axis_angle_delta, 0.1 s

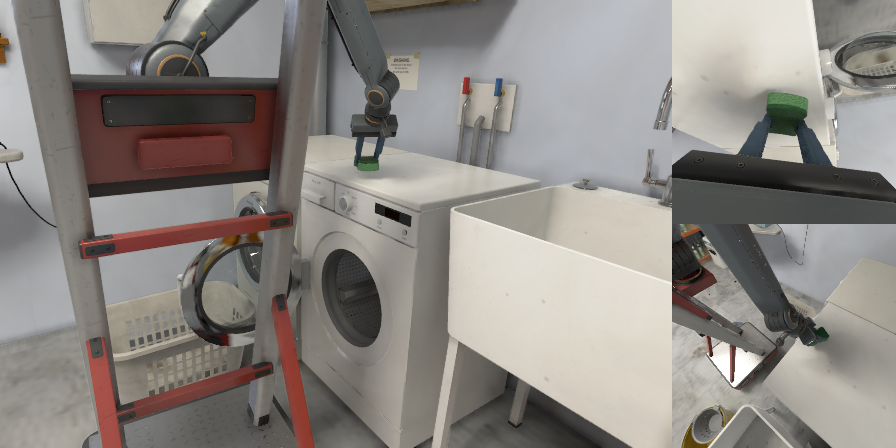R 254 -619 911, 56 -25 -79, 39 92 -1, 46. Camera -903 177 1167, 81 -49 -32, -50 -86 3

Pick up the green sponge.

position: -0.1 4.6 0.5; rotation: 0.08 0.08 -0.99 9.1; gripper: 4.4
